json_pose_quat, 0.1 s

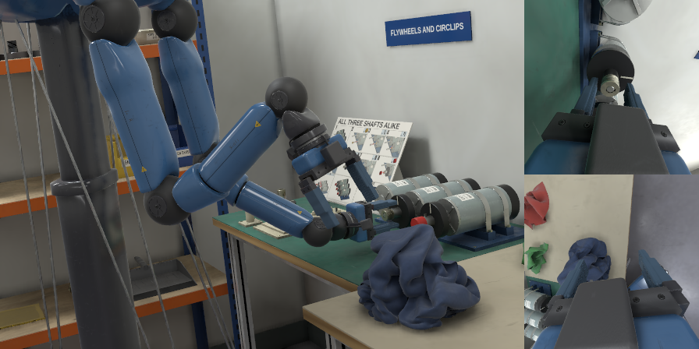R 506 -306 259, 43 -9 -90, -65 -72 -24, 94. L 566 318 82, 82 57 1, 0 -1 100, 50. Camera 595 -1547 562, -19 97 -18, 98 17 -11
{"right": {"position": [0.506, -0.306, 0.259], "rotation": [0.040, -0.901, 0.371, -0.222], "gripper": 0.094}, "left": {"position": [0.566, 0.318, 0.082], "rotation": [0.328, 0.328, 0.624, 0.629], "gripper": 0.050}}

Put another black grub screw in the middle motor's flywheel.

{"right": {"position": [0.506, -0.306, 0.260]}, "left": {"position": [0.547, 0.304, 0.083], "rotation": [0.335, 0.323, 0.627, 0.624]}}
